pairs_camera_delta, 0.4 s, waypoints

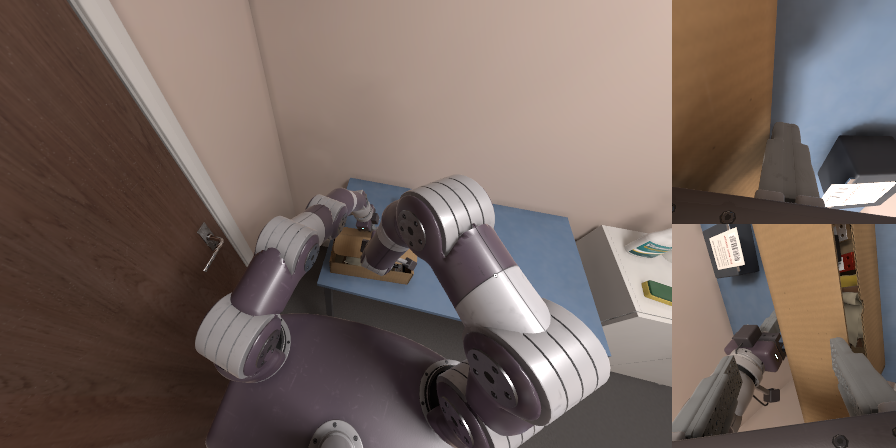R 130 61 789, 17 -7 98, -18 98 10, 77. L 146 19 1039, 35 43 83, 25 -90 36, 0. Base. Camera 1764, 0 -57 -82

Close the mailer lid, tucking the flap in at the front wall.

R: position x=+6 y=-11 z=+30 rotation rx=+0.4 ry=-0.4 rz=+0.3 grip=-3 | L: position x=+0 y=+0 z=+1 rotation rx=+0.1 ry=+0.1 rz=-0.1 grip=+3 | base forward=+0 left=+0 turn_left=+0.0
